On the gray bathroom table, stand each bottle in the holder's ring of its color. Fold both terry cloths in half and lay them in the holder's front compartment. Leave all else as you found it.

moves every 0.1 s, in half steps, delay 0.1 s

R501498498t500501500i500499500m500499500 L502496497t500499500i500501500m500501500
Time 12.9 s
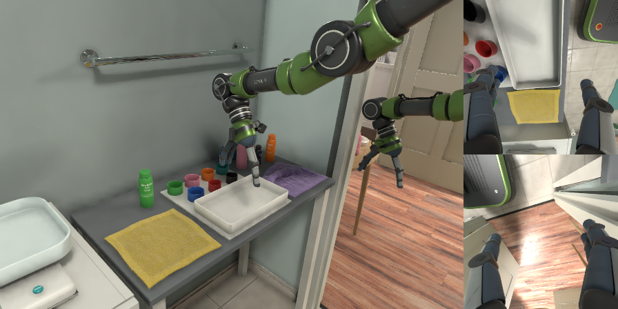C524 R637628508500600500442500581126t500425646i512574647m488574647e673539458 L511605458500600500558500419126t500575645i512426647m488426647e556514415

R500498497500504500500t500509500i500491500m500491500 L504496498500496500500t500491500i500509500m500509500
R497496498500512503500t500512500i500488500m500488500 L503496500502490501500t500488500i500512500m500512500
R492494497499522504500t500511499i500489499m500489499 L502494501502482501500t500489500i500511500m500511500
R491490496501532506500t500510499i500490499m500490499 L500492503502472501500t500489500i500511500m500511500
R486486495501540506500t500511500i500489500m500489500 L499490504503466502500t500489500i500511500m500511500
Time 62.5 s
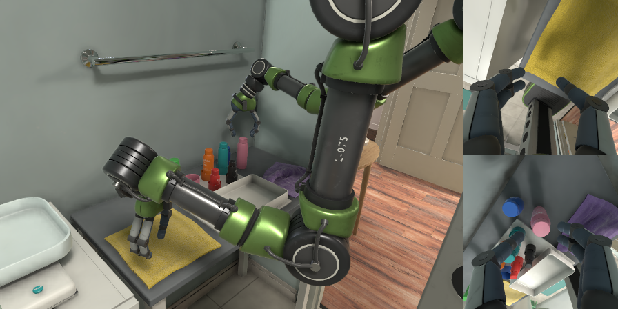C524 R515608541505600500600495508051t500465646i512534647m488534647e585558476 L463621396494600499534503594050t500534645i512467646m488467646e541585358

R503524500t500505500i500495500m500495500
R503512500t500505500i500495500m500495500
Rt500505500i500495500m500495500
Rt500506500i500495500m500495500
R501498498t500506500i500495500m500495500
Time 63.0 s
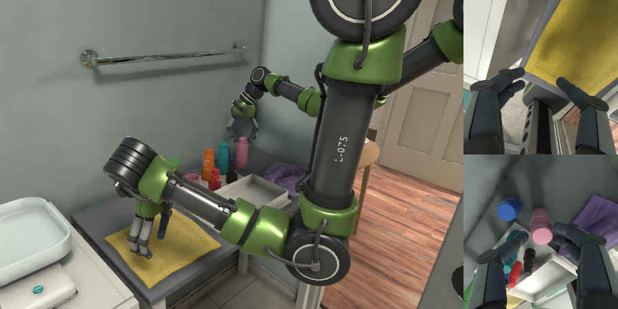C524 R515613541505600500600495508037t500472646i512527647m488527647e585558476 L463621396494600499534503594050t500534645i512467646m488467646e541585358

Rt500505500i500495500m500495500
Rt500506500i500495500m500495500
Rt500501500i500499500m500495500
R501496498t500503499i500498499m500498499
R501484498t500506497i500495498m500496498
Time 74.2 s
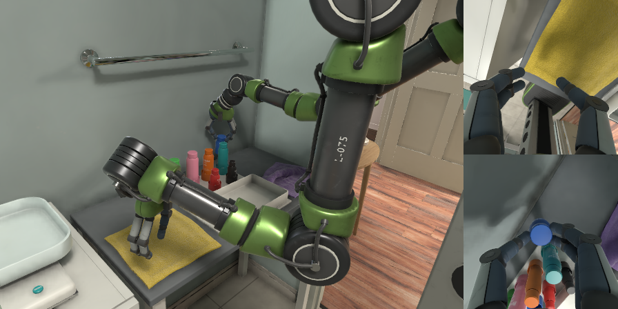C524 R493611541501595530600501493028t500477645i512522647m488521647e577557469 L463621396494600499534503594050t500534645i512467646m488467646e541585358

R459416419516488516500
R469420412510490510500m500494498
R483426404504492505500
R499436398496494495500
R512450393489498487500
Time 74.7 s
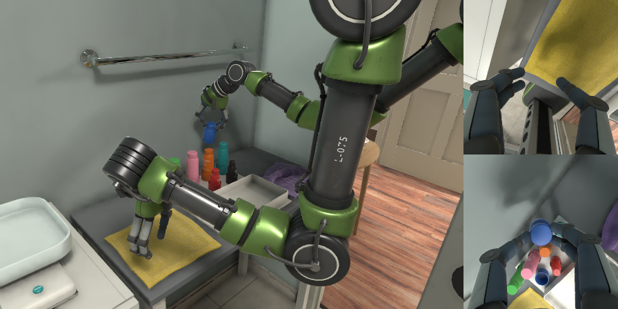C524 R485593523490592538599510502027t500477645i512522647m488521647e579565457 L463621396494600499534503594050t500534645i512467646m488467646e541585358

R516476388486500482500
R511500385482502480500
R500530387484500481500
R485548394486498485500
R475564401490496490500
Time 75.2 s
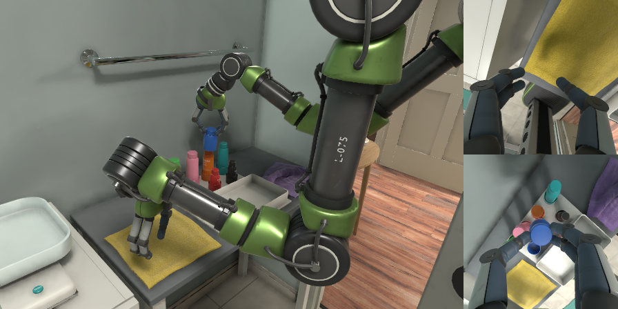C524 R487592498501596528600498502027t500477645i512522647m488521647e578567449 L463621396494600499534503594050t500534645i512467646m488467646e541585358

R466570410493494493500
R465574418495494494500
R465572428
R474560450498496499500
R485542470
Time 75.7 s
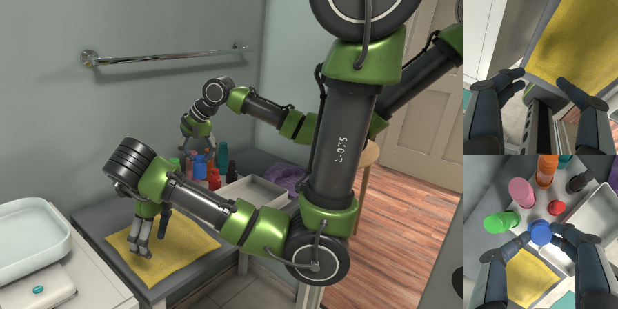C524 R479608479506597524600492506027t500477645i512522647m488521647e575567442 L462621396494600499534503594050t500534645i512467646m488467646e541585358

R493522485499498502500
hold
hold
hold
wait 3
R504498501
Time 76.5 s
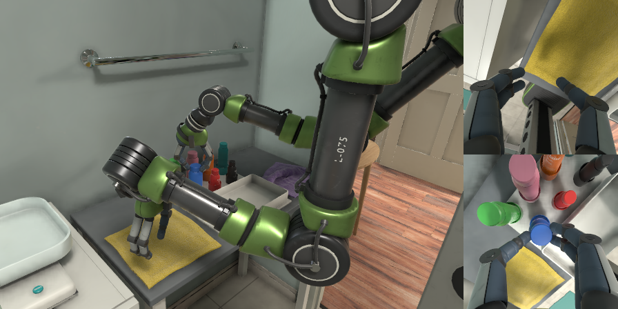C524 R477612476505597523599493507027t500477645i512522647m488521647e574567440 L463621396494600499534503594050t500534645i512467646m488467646e541585358

hold
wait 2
R503502500
R503508500502500501500
R504518498503500502500
R502526497
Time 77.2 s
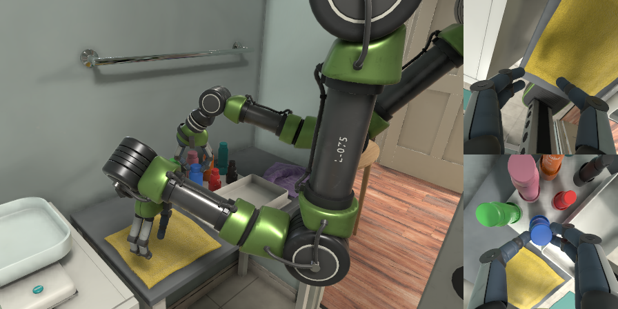C524 R477613476505597523600493507027t500477645i512522647m488521647e574567440 L463621396494600499534503594050t500534645i512467646m488467646e541585358

R502530497503500502500
R501532498
R503532500
R503528500
R503522500
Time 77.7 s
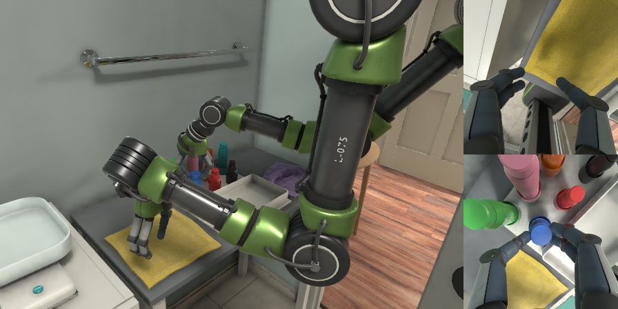C524 R477621476504597525600494507027t500477645i512522647m488521647e576568440 L463621396494600499534503594050t500534645i512467646m488467646e541585358

R503516500
hold
hold
hold
R503500500t500506499i500493498m500495499 L503502500t500496500i500504500m500504500
